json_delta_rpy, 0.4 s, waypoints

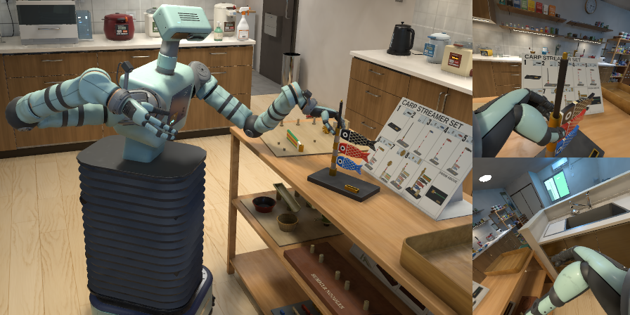R 296 -479 342, 72 57 -39, 53 -82 -21, 81, tips 13 -10 103, 18 89 104, 3 90 105. L 674 75 184, 52 -57 -63, -75 -66 -2, 20, tips 13 -23 105, 20 -55 105, 5 -56 106. Base. Camera 748 -1523 732, -24 89 -39, 96 27 3

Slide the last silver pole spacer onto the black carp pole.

{"right": {"position": {"x": 0.0, "y": 0.1, "z": 0.0}}, "left": {"position": {"x": -2.0, "y": 2.4, "z": 0.7}, "grip": 0.37, "thumb": {"thumb_x": -0.1, "thumb_y": 5.2, "thumb_z": 0.0}, "index": {"index_x": 0.0, "index_y": -5.3, "index_z": 0.0}, "middle": {"middle_x": 1.0, "middle_y": -4.4, "middle_z": 0.0}}, "base": {"forward": 0.1, "left": -0.1, "turn_left": 0.0}}
